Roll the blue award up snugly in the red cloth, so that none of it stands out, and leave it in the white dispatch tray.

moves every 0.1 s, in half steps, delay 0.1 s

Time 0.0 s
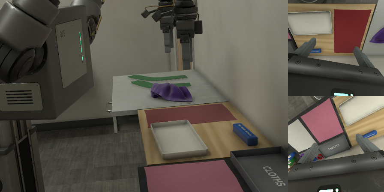C514 R531556540500600500516500599110e485460495 L523559642500600500515500599110e471471673

hold
Re506504494
Re515510487
Re521514481
Re521516481
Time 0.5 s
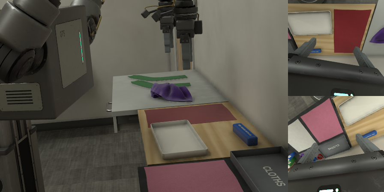C514 R531556540500600500515500599110e486461494 L523559642500600500515500599110e471471673

hold
hold
hold
hold
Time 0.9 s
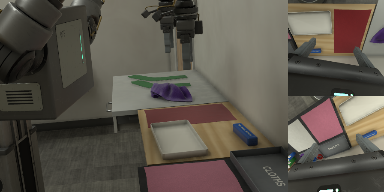C514 R531556540500600500515500599110e489463491 L523559642500600500515500599110e471471673

B496500494
B489500481
L498498497 B480501465
R493496495 L495496496 B473501451
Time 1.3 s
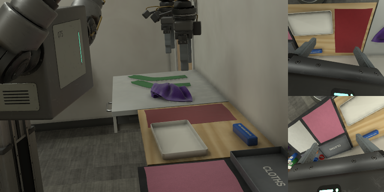C514 R529556537500600500519500598110e486463490 L524559639500600500519500598110e472471672

B466502441
R495498496 B461502433
L499500498 B456503426
B456503425
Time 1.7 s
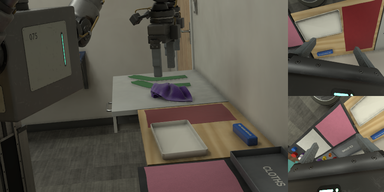C514 R511556519500600500536500593110e464463482 L525559622500600500536500593110e480471664

L500500500 B456503424
B458503428
B462502435
L501500502 B468502446
